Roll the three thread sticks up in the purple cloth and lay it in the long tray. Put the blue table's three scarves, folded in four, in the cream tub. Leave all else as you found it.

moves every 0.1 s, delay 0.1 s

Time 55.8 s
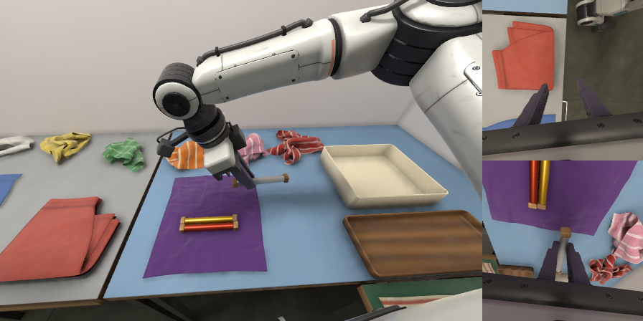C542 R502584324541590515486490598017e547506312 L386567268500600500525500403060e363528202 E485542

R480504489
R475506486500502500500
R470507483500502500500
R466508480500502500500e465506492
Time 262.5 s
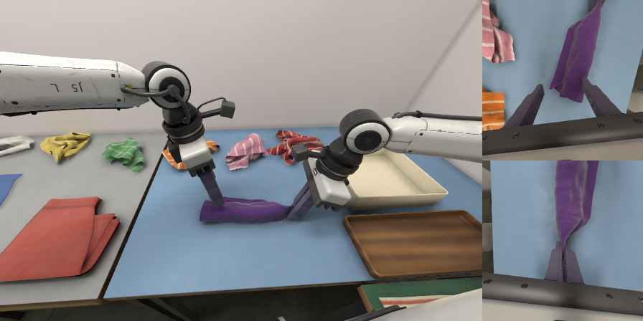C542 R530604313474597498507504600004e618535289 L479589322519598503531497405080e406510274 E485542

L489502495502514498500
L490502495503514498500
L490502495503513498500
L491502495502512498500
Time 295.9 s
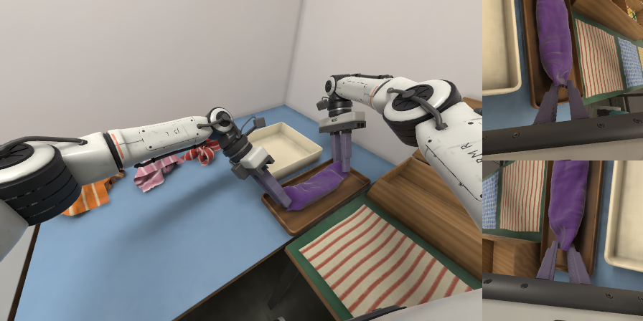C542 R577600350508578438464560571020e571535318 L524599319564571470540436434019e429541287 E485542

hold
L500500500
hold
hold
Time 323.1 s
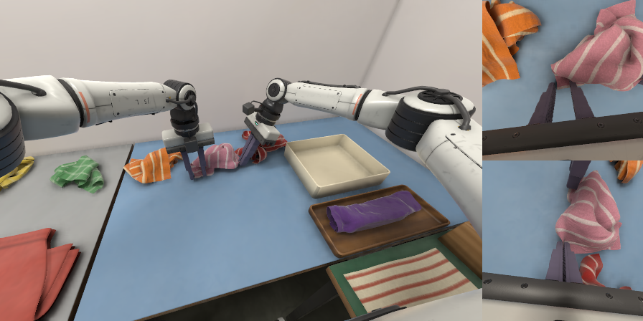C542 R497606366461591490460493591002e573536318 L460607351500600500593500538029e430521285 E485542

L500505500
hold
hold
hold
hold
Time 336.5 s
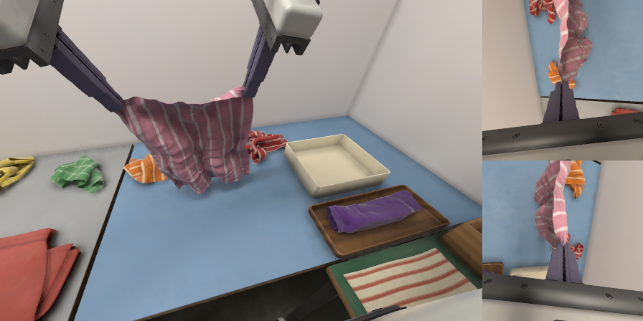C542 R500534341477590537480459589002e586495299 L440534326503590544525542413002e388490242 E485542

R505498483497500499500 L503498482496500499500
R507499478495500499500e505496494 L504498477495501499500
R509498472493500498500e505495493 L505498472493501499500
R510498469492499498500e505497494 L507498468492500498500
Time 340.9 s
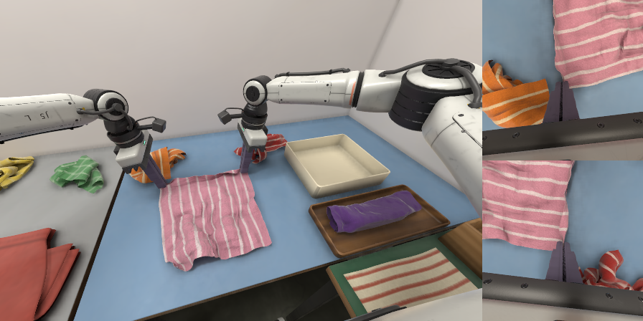C542 R498606356487599497475500597002e569526318 L435606340513599503524500403002e395522271 E485542

hold
L500500500
R500500500
R500501500500500499500 L500502500500500501500
R500503500500500497500 L500503500499500503500
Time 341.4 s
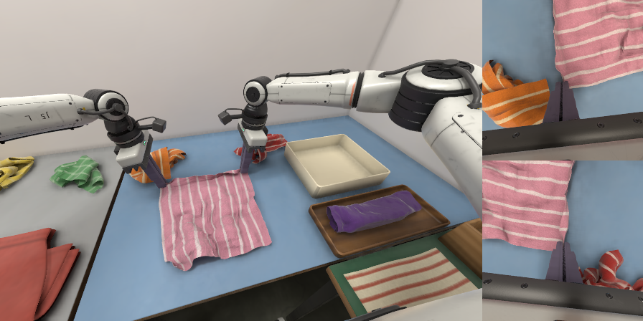C542 R498606357487599497475500597002e568526318 L435606340512599504525500403002e395522271 E485542

R500504500501500496500 L500504500499500503500
R499503500501500496500 L499504500499500503500
R499502500501500497500 L499504500499500503500
R500503501501500497500 L500503501499500504500
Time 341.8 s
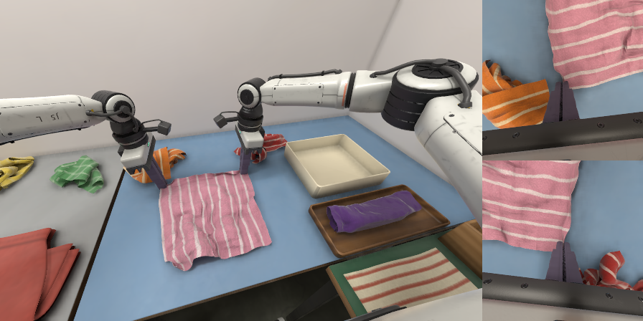C542 R498607357493600498476500597002e565526318 L435607340508600502524500403002e398522273 E485542

L500502500
hold
L500500500
hold
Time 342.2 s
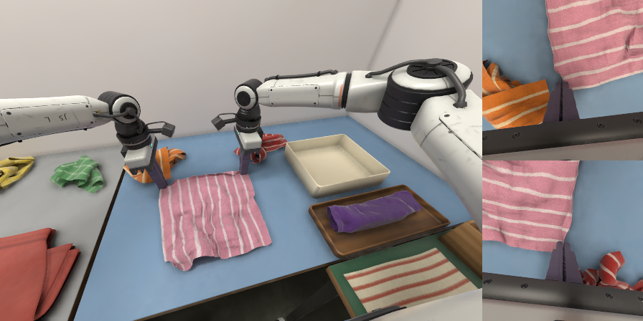C542 R498608357495600499475500597002e564526318 L434608341505600502525500403002e399522274 E485542

R500500500500500500522 L500500500500500500520
R500500501
R500500503 L500500500
R499501505
R498501506 L500500501
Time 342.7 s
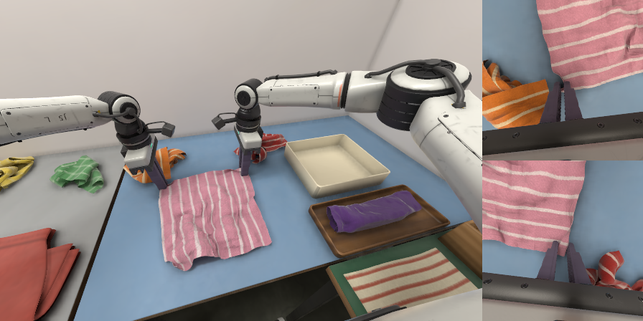C542 R498608358495600499475500597024e564526318 L434608340505600502525500403018e399522274 E485542

R498500506
R498500507
R499500506
R499500504 L501500501
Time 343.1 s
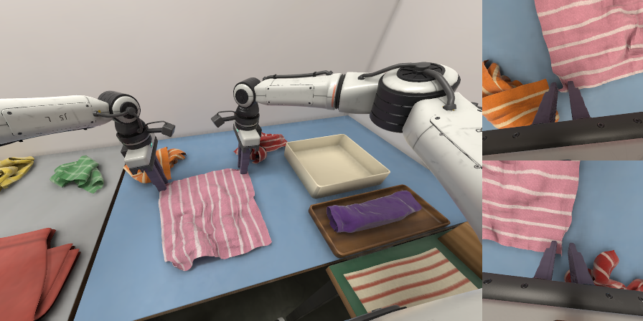C542 R497608361495600499475500597024e561527319 L434608341505600502525500403022e399522274 E485542

hold
L500500500
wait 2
R500494501500500499506 L500494500499499501508
R500487501500500497500 L500487500499500502500
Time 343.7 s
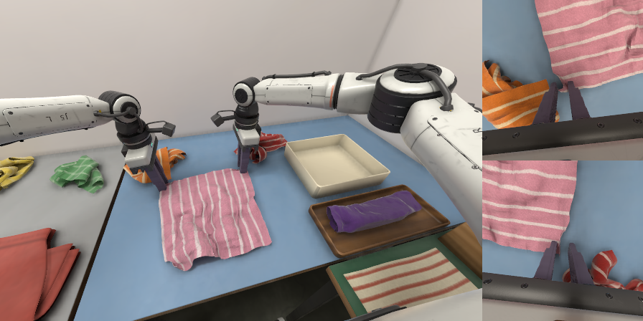C542 R497608361495600499475500597024e560527319 L435608341505600501525500403022e400522274 E485542

R501481497500500497500 L502481497499501503500
R502479492500500497500e500484497 L503479493499501503500
R505482482e508483497 L506482484499502502500
R507487471500500498500e518484495 L509487475500503501500
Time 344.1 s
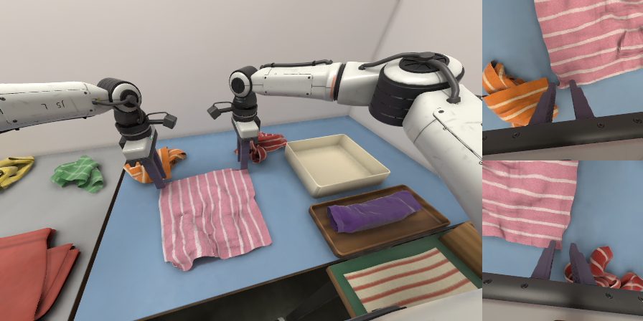C542 R498599359499600499475501597030e561521318 L436599338501600500524500403030e400516273 E485542

R509491464 L511491470500504501500
R509493461 L512493468500504500500
R510494460 L513494467499505500500e491487487
R510494460 L513494466499505500500e493487488
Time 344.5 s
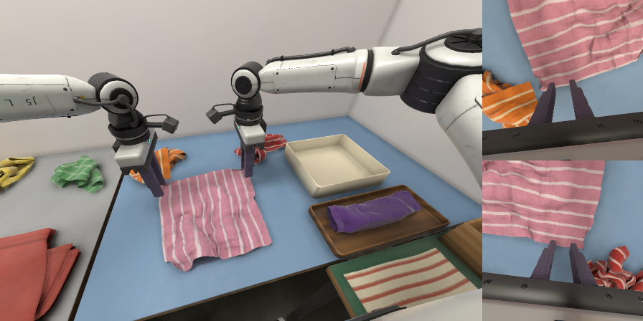C542 R502596343500600500475500597030e572516315 L441596325500600501518500402030e395510267 E485542

R509496460 L513496466499504500500e492490489
R509498460 L513498467499504500500e493492490
R510502460 L513501466499505500500e494494491
R510505460 L513503466499505499500e495495492
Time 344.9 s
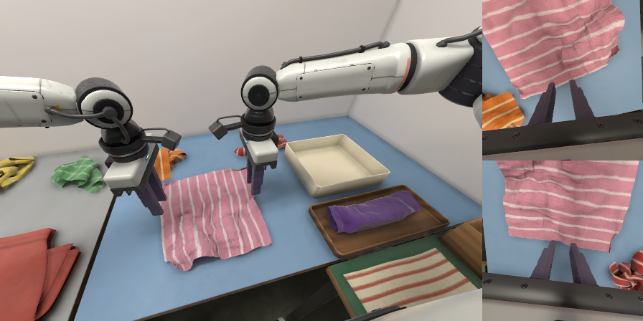C542 R506594325500600500475500597030e580513312 L447594310499600500511500401030e392506262 E485542

R509506461 L513504466500505499500
R509506462e508494495 L513505466500505500500
R509506465e506495496 L513506469499504500500
R507505469 L511505473499503500500
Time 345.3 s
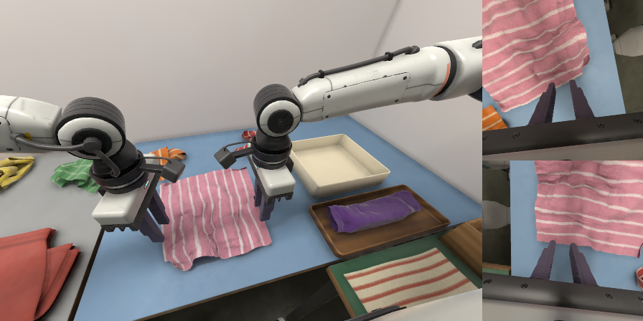C542 R510596309500600500475500597030e583511310 L452596296500600500504500400030e391504260 E485542

R505504477 L508503480499503500500
R503502485 L505502486
R502501492 L502501493
hold
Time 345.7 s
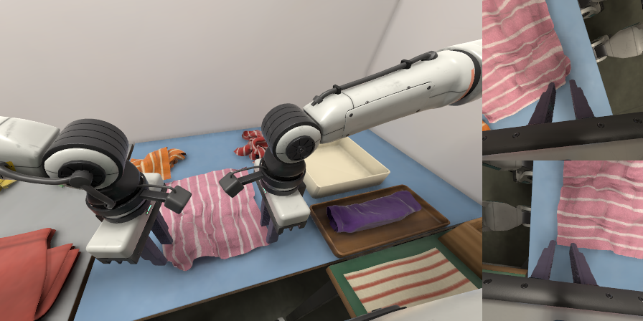C542 R513598299500600500475500597030e584511310 L456597287500600500500500400030e391503260 E485542

L500500500
hold
R500501500 L501501500500501500500
R499504500 L505504499
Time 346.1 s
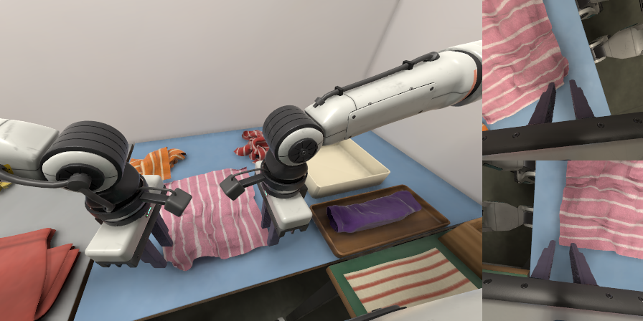C542 R513598298500600499475501597030e584511310 L456598287500600499500499400030e391504260 E485542

R498506500 L510508498
R498507500 L512509497
R499508500501500500500 L512508497501500499500
R499508500 L511508497
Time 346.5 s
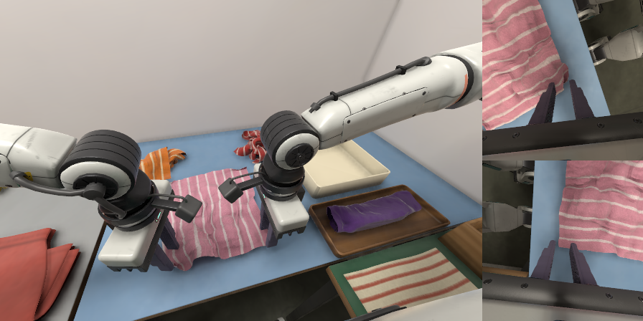C542 R512601298500600499475501597030e583512310 L460600286500600499499499400030e394504263 E485542

R499507500 L510508497500501500500
R499504500 L507505498
hold
L500500500
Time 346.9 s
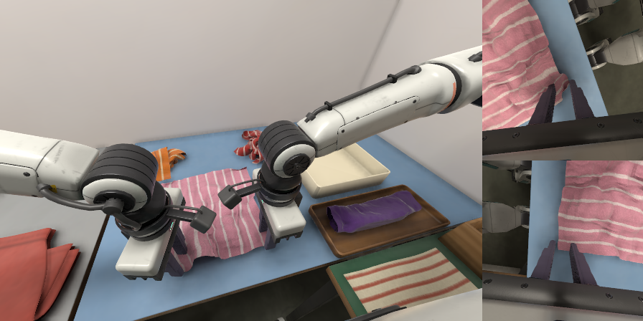C542 R512604298500600500475500597030e582513311 L464603284500600500498500400030e398505266 E485542

hold
hold
R500501500 L500502500
R500503500 L500504500
R500506500 L500505500
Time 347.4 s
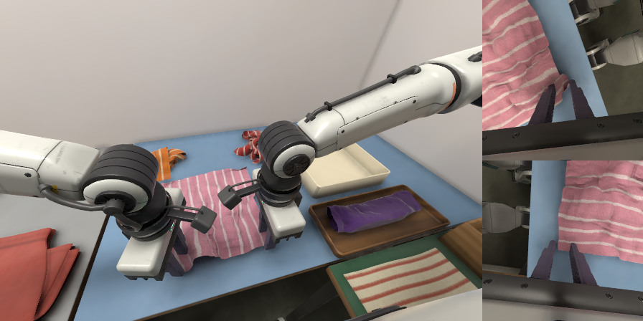C542 R512604298500600500475500597030e582514311 L464604285500600500498500400030e398506267 E485542

R500507500 L499507501
R501507501 L499508501
R501507501500499501500 L500507500500499500500
R500506500 L500505500
